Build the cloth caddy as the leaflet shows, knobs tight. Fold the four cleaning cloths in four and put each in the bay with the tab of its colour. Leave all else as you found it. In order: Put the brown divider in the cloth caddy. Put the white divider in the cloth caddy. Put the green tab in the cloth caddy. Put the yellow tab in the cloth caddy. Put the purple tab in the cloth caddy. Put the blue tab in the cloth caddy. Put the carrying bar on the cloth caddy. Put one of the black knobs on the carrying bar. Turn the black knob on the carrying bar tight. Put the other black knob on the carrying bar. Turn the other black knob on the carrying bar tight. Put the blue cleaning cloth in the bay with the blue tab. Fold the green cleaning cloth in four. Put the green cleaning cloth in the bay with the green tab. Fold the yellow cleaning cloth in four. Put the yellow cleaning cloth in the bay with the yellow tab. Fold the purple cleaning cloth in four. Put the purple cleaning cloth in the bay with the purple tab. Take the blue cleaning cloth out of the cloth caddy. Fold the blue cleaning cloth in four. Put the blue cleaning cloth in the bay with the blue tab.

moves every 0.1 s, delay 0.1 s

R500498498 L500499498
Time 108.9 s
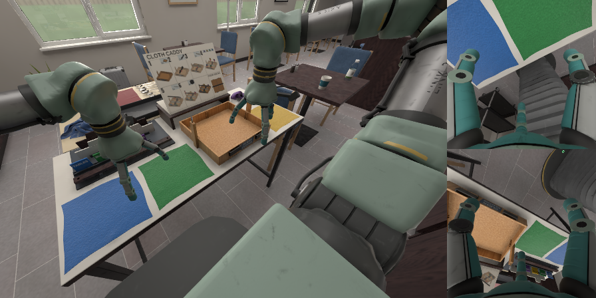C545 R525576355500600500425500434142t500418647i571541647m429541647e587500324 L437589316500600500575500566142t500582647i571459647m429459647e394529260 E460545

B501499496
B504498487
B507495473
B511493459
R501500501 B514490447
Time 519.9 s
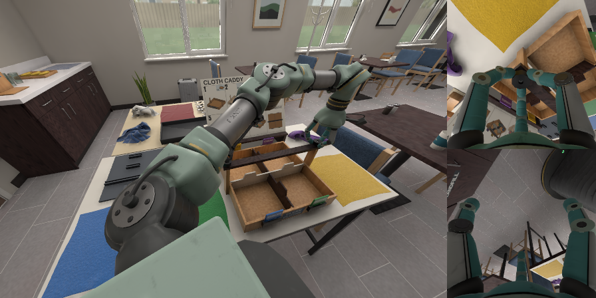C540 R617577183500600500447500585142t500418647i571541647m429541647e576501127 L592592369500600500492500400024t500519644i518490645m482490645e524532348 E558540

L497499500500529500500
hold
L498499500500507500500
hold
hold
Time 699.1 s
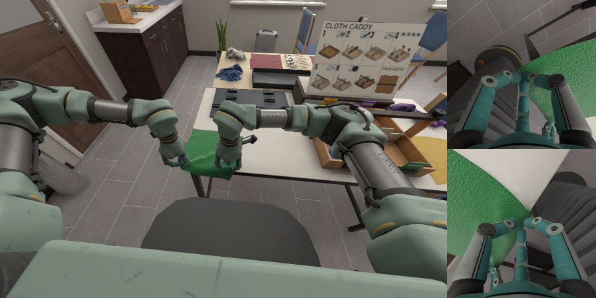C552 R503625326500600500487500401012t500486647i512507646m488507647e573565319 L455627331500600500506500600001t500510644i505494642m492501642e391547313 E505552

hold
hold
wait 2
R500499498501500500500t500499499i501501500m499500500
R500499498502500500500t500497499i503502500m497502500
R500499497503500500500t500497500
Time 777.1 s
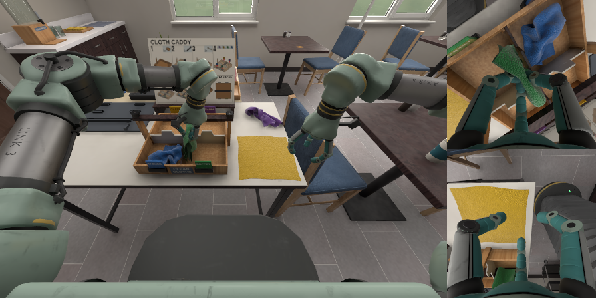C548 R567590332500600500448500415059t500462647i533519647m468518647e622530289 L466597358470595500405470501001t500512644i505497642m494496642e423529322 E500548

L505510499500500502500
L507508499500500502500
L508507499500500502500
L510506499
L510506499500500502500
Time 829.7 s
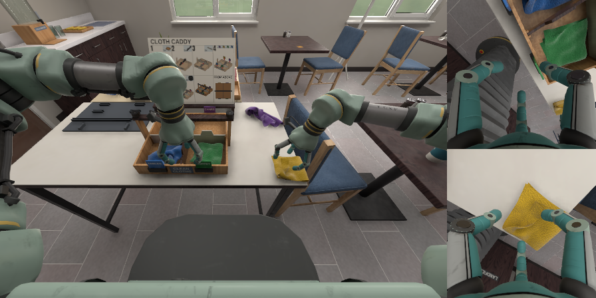C548 R562612342478598501597522496076t500454646i539523647m460523647e623542291 L468587327500600500500500600070t500543646i537479646m463479647e400522311 E500548

R524495499501500511500
R523495499501500511500
R521495498501500510500
R518495498500500508500
R514496498500500506500
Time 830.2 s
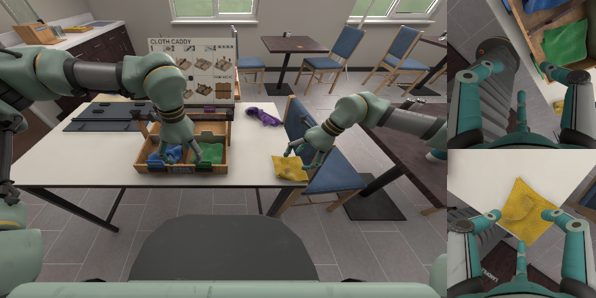C548 R572610342463593502593537496076t500454646i539523647m460523647e631545280 L468587327500600500500500600070t500543646i537479646m463479647e400522311 E500548

hold
R504498499
hold
hold
hold
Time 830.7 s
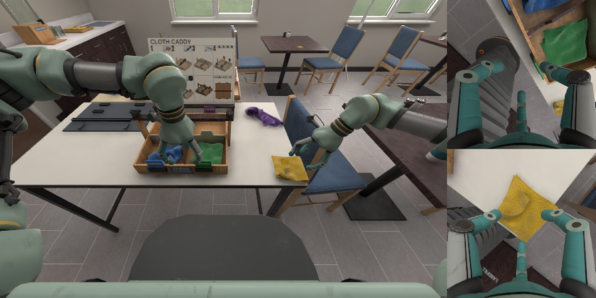C548 R575610342459591502591541496076t500454646i539523647m460523647e631546279 L468587327500600500500500600070t500543646i537479646m463479647e400522311 E500548

hold
hold
hold
R498499499
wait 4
R498500499t500502500i497498500m503498500
R497503500t500507499i491495499m509495499
R496506501t500505500i496497500m504498500
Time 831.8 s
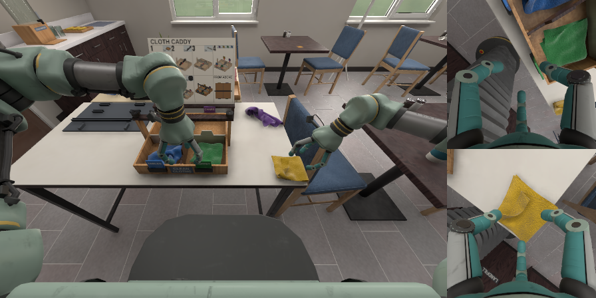C548 R574610342459591502591541496070t500456646i537521646m463521646e631546279 L468587327500600500500500600070t500543646i537479646m463479647e400522311 E500548

R495509502t500505500i496498500m504498500
R494511503t500504501i496498501m504498501
R493513503t500504500i496498500
R493513503t500505500i496497500m504497500
R493512502t500505500i496497500m505497500
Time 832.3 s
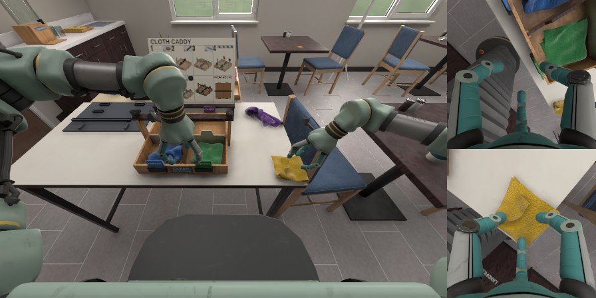C548 R573615343459591501591541496055t500464646i530518647m470518647e630548281 L468587327500600500500500600070t500543646i537479646m463479647e400522311 E500548

R494511501t500505500
R495510500i495498499m505497499
R495508500t500510497i487493495m513493495
R495507500t500501500i499500500m499500500
R494506499i503502501m497502501
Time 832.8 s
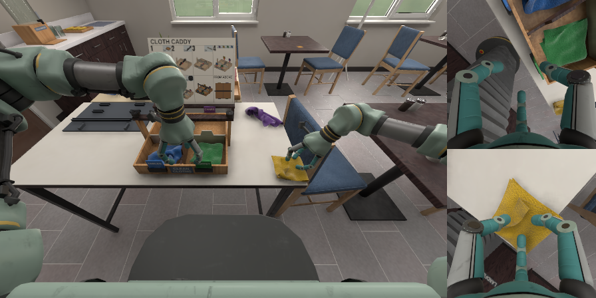C548 R571619344459591502591541496034t500473645i521512644m479512644e629550283 L468587327500600500500500600070t500543646i537479646m463479647e400522311 E500548

R493505499
R492503499m497502501
R491502499
R489500499
R488499499
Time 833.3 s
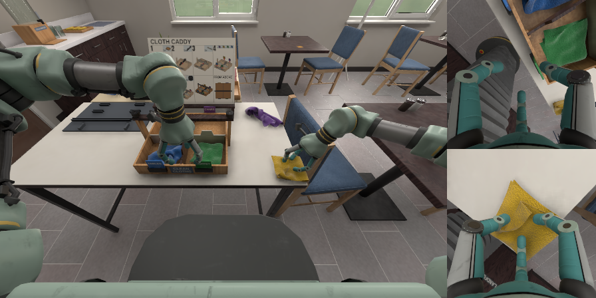C548 R568621344459591502591541496045t500469646i526516646m473516647e628551284 L468587327500600500500500600070t500543646i537479646m463479647e400522311 E500548

R488498499
R488498499
R488498499
R488499499e495498507
R488499499
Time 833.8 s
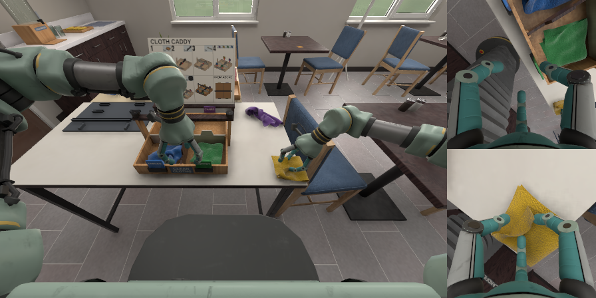C548 R564621344459591502591541496046t500469646i526516646m473516647e627551286 L468587327500600500500500600070t500543646i537479646m463479647e400522311 E500548

R488498499
R488498499
R488498499
R488498499
R488498499
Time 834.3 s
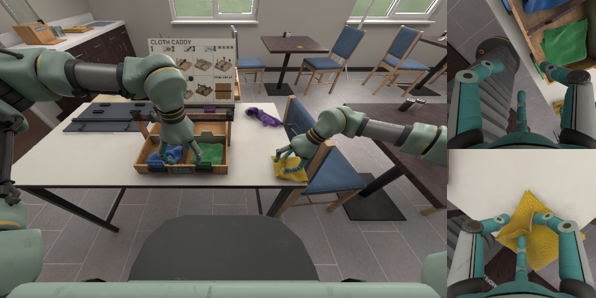C548 R559625346459591501591541497046t500469646i526516646m473516647e625555291 L468592328500600500499500600070t500543646i537479646m463479647e399526312 E500548

R488498499
R488498499
R488497499
R488497499
R489497499
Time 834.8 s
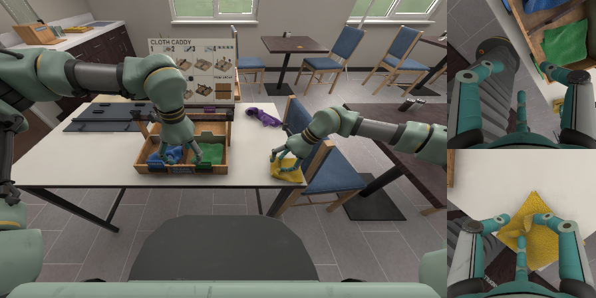C548 R555625346459591501591541497046t500469646i526516646m473516647e623555293 L468592328500600500499500600070t500543646i537479646m463479647e399526312 E500548

R489496500
R490494500
R491492499t500498500i501501500m499500500
R493488499
R495485498t500498500i502501500m498501500
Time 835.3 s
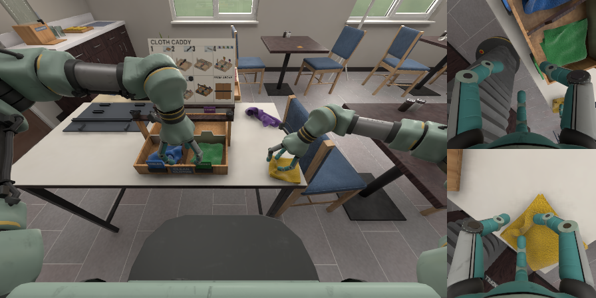C548 R552623346459591501591541497047t500468646i527516646m473516647e622554294 L468592328500600500499500600070t500543646i537479646m463479647e399526312 E500548

R498483498m499501500
R501483498t500498500i503501500m498502500
R507485498500500501500m498501500
R512488497t500497500i503502500m497502500
R518491497500500502500i502501500
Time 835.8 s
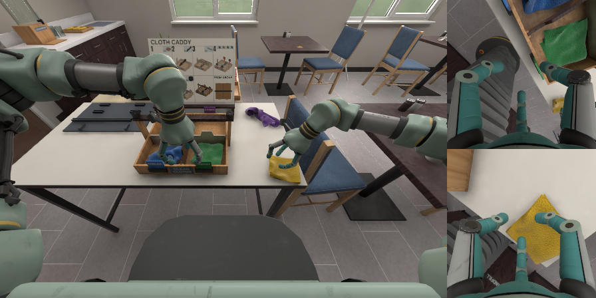C548 R553618346459591501591541497054t500465646i530517646m470517647e623552293 L468592328500600500499500600070t500543646i537479646m463479647e399526312 E500548

R521493496t500496500i503502500m497502500
R524494496500500502500
R524495496500500502500t500496500i503502500m497502500
R525495497500500502500
R524495496500500502500t500497500i503502500m497502500
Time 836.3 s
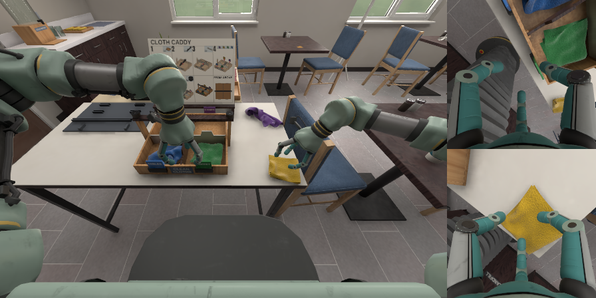C548 R560616345457590501590543497062t500461646i534520646m467520647e627552289 L468592328500600500499500600070t500543646i537479646m463479647e399526312 E500548

R524495497500500502500
R524495497500500502500t500497500i503502500m497501500
R522495497500500502500i502501500
R520496496500500502500t500498500i502501500m498501500
R517496497
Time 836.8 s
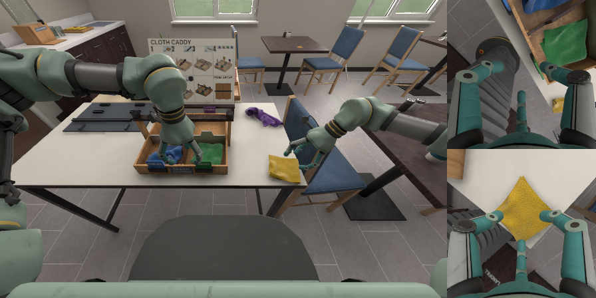C548 R569615344454589501589546497069t500457646i537522646m463521647e630552283 L468592328500600500499500600070t500543646i537479646m463479647e399526312 E500548

R513497497
R508497498
hold
hold
hold
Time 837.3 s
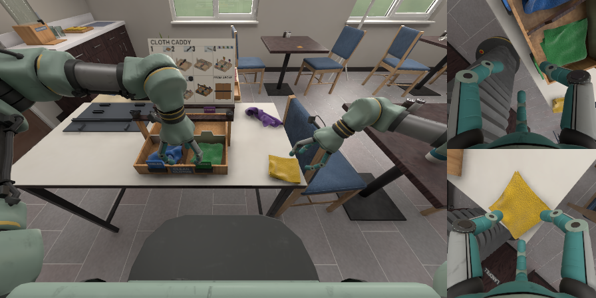C548 R574614344453588501588547497071t500457646i538522646m462522647e632552280 L468592328500600500499500600070t500543646i537479646m463479647e399526312 E500548

hold
R501501498501501502500t500498500i501501500m498501500
R503504496501502503500t500496500i504502500m496502500
R506508494501503506500
R508511493501504508500t500496500i504502500m497502500
R511513492501505510500t500496500i504502500m496502500
R513515491501505512500t500496500
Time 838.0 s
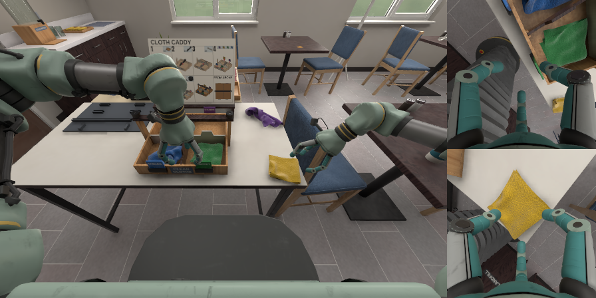C548 R575616343449586503586551495079t500453646i541524646m459524647e634553277 L468592328500600500499500600070t500543646i537479646m463479647e399526312 E500548

R513516491501506513500t500495500i504502500m495503500
R512517492501506513500
R509518493501505510500
R506518495
R503517496i501501500
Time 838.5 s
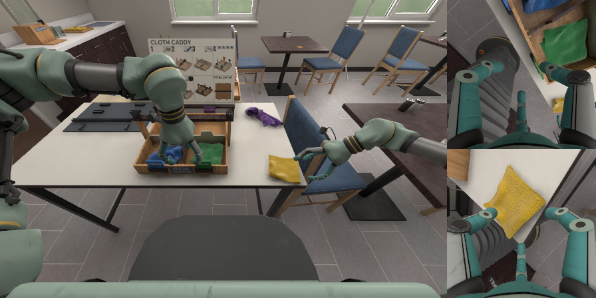C548 R580623340436576508576565490090t500447646i546526646m454527647e637559270 L468592328500600500499500600070t500543646i537479646m463479647e399526312 E500548

R501517498
R500517498
R499517499
R499517499
R499516499
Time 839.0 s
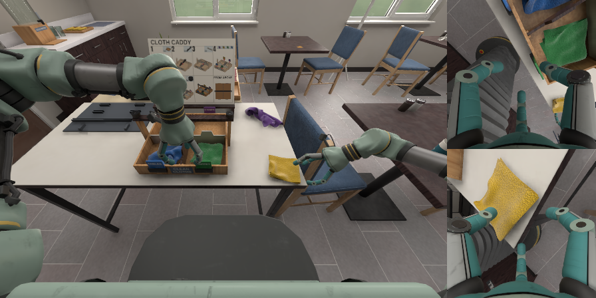C548 R581630340435575509575566489091t500446646i546527646m453527647e636561270 L467592328500600500499500600070t500543646i537479646m463479647e399526312 E500548

R499515499e496504509
R499513499
R499510499
R499507499
R499506499
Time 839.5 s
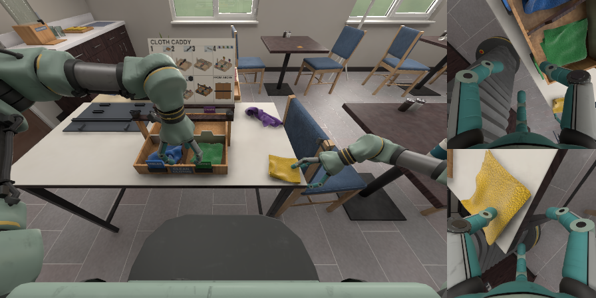C548 R581632338435575510574566489091t500446646i546527646m453527647e635559269 L468588327500600500500500600070t500543646i537479646m463479647e399522311 E500548

R499505499
R499503499
R499502499
hold
hold
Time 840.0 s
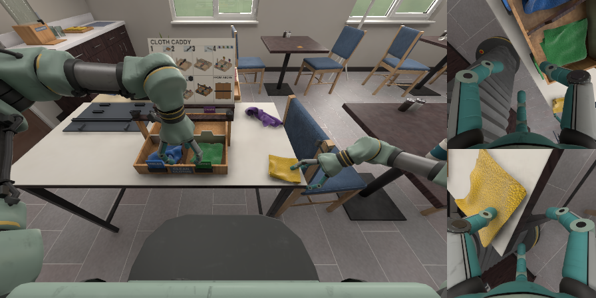C548 R581634338435575510574566489091t500446646i546527646m453527647e635559269 L468588327500600500500500600070t500543646i537479646m463479647e399522311 E500548

hold
Rt500501500i499499500
R500498499t500505500i493496500m506497500
R500497499t500504500i497498500m503499500
Rt500505500i495497500m506497500
R501496499t500514499i486492498m514492498
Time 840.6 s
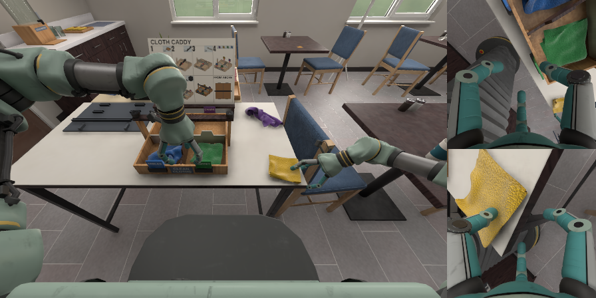C548 R581634338435575510574566489084t500448646i542524646m457525647e635559269 L468588327500600500500500600070t500543646i537479646m463479647e400522311 E500548

Rt500505500i497498500m504497500
R501496499t500501500i499500500m501499500
Rt500506500i496497500m505497500
R500496499t500504500i501500500m499500500
R500496499t500505500i499499500m501499500
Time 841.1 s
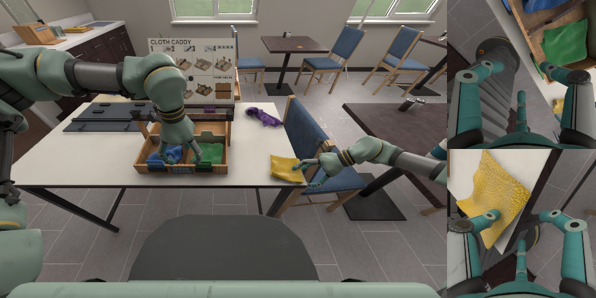C548 R582633338435575510574566489067t500454647i534520646m466520646e635559269 L468588327500600500500500600070t500543646i537479646m463479647e400522311 E500548

R500496499t500505500i501501501
R500496499t500505500i498499501m502499500
R500496499t500505500
R500496499t500505500i496498500m504498500
R500496499t500505500
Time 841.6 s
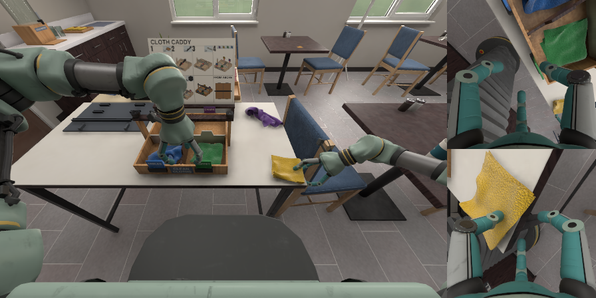C548 R582632338435575510574566489064t500459647i534519647m466519646e635559269 L468588327500600500500500600070t500543646i537479646m463479647e400522311 E500548

R500496499t500505500i496498500m504498500
R500496499t500505500
R501496499t500504499i495497499m505497499
Rt500512497i486492495m513492496
R501496499t500506500i496498500m504498500
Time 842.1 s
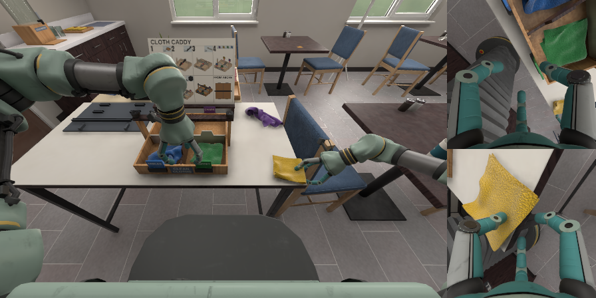C548 R583631338435575510574566489046t500466646i526515645m474515645e636558268 L468588327500600500500500600070t500543646i537479646m463479647e400522311 E500548

hold
R500497499t500502500i500500501m500500501
R500497499t500510497i488493496m511493496
R500496499t500505500i497498501m503498501
R500496499
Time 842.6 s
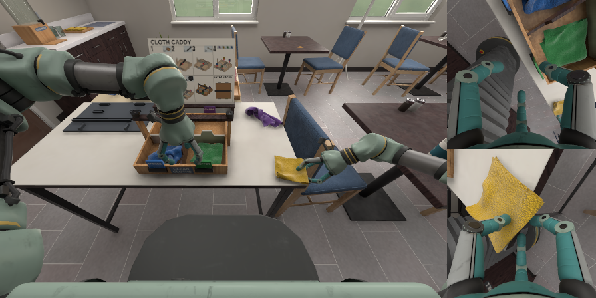C548 R583630338435575510574566489029t500473646i517510644m482510644e636558268 L468588327500600500500500600070t500543646i537479646m463479647e400522311 E500548

R500496499t500503501i502501502m499501502
R500496499t500505500m500500501
R500496499t500506498i493496497m507496497
R500496499t500504500i498499500m502499500
R500496499t500504498i496498498m504498498
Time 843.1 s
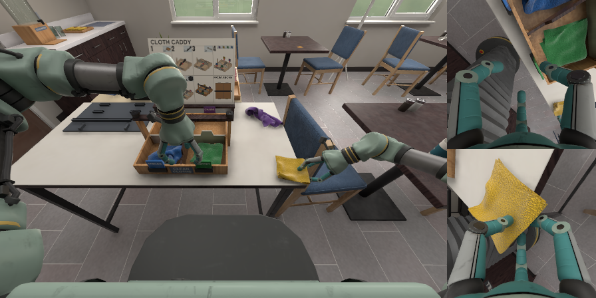C548 R583629338435575510574566489026t500477646i517510645m483510645e636558268 L468588327500600500500500600070t500543646i537479646m463479647e400522311 E500548

R500496499t500510496i490494495m510494495
R500496499t500505500i498499501m502499501
R500495499t500501502
R499494499t500500502i502501503m498501503
R498493499t500503500i499499501m502499501
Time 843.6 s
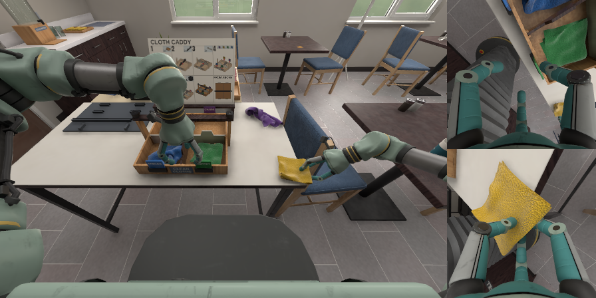C548 R584628338435575510575566489017t500482646i514508646m486508646e636557267 L468588327500600500500500600070t500543646i537479646m463479647e400522311 E500548

R498492499t500505500i497498500
R498491499t500505500i496498500m504498500
R498491499t500504500i496498500m504498500
R498490499t500505500i496498500m504498500
R498490500t500505500i496497500m504497500
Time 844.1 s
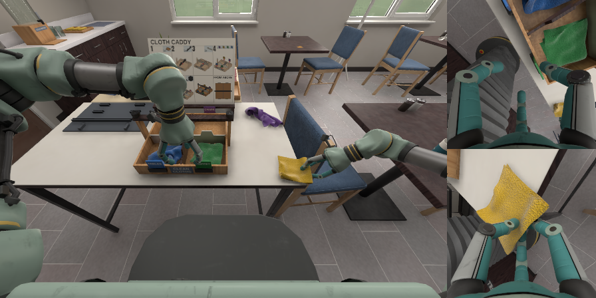C548 R584626338435575510575566489008t500487647i510506647m490507647e636556267 L468588327500600500500500600070t500543646i537479646m463479647e399522311 E500548

Rt500505500i496497500m504497500
Rt500507499i495496499m505496499
R499497499t500503499i494496499m506496499
Ri493495498m507495498
Ri493495498m503498498
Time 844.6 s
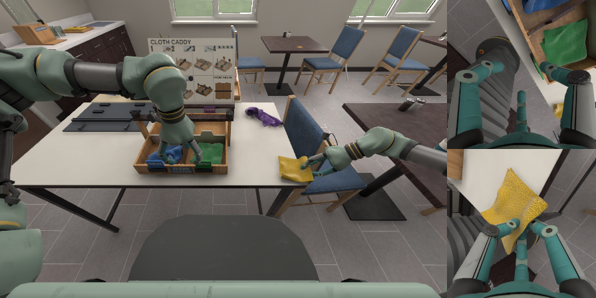C548 R583624338435575510575566489004t500488649i507505648m492505649e637556267 L468588327500600500500500600070t500543646i537479646m463479647e399522311 E500548

Rt500510495i492494494m509494494
R499498499t500519491i483489487m519488487
Rt500526485i475484478m527483478
Rt500526484i474482476m529482476
R499498499i474482477
R499496499 L498499499500501500500
R498494499500500499500 L497498498
R498491499500500498500 L495498498
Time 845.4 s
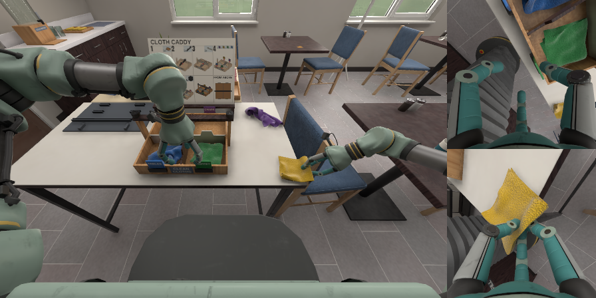C548 R583623338435575510575566489000t500490648i504505647m494505648e637556267 L468588327500600500501500600070t500543646i537479646m463479647e399522311 E500548

R497488499500500497500 L494498497500501500500
R497486499500500496500 L492498496
R497484499499500496500 L490498496500502500500t500499500i499501500m501501500
R497483500499500495500 L488498495500502500500i499500500m501500500
R497482500499500495500 L487497495500503500500m500499500
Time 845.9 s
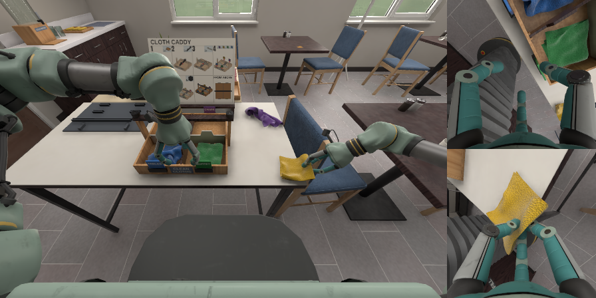C548 R583619338438578509577562488000t500490648i504505647m494505648e637553267 L465587326500600500503500600068t500542646i537479646m464479647e397522310 E500548

R496481500500500495500 L486497494m499500500
R495480500500499494500 L485497494500503500500m500501500
R494479500499499494500 L484497494500503500500m500501500
R493478501499499493500 L484497494500503500500
R492477501499499493500 L485497494500503500500
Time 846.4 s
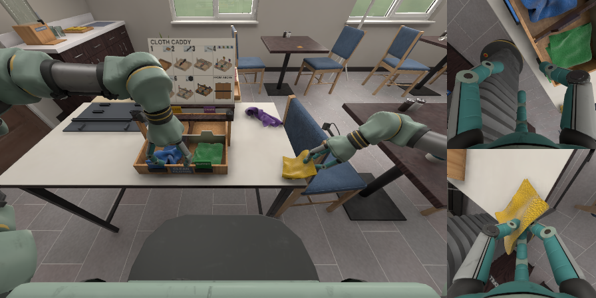C548 R582612338444583508582556488000t500490648i504505647m494505648e637550268 L460586324500600500506500600068t500542646i536479646m463479647e392522306 E500548

R492476501499499493500 L485497494500503500500t500499500i499501500m502500500
R492476501499499493500 L485497494500503500500i500501500m501500500
R491476501499499493500 L484497494500503500500
R491476501499499492500 L484497494500503500500
R491477502499498492500 L484497494500503500500t500499500i499500500m501501500
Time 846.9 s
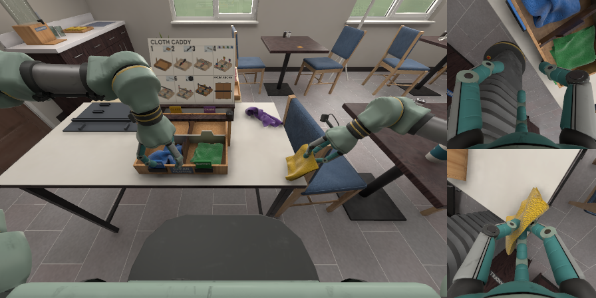C548 R579604339452588506587548489000t500490648i504505647m494505648e635546271 L455586322500600500510500599067t500541647i536479646m464479647e387522303 E500548

R490477502499498492500 L484498494500503500500m501500500
R489477503499498493500 L485498494500503500500m500501500
R487476505500499494500 L485498494500503500500m499500500
R485476506500499495500e489483518 L485497494500503500500m500501500
R482475508500499496500e488482519 L485497494500503500500m501500500
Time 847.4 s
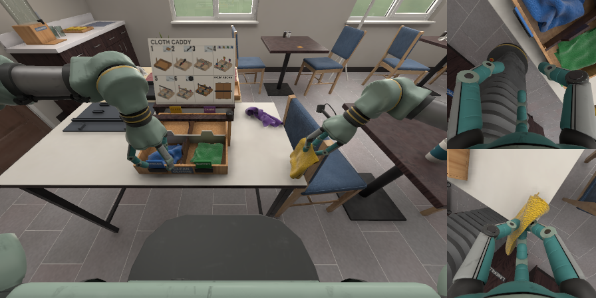C548 R575596341460592504591540490000t500490648i504505647m494505648e633542276 L449585321500600500514500599066t500541647i536479646m464480647e383522298 E500548

R481475509500499496500e485483523 L484497494500503500500
R480475510500499497500 L484497494500503500500
R479475510500499497500 L484497494
R479475510500498497500 L485497494500503500500
R479475510500498497500 L485497494
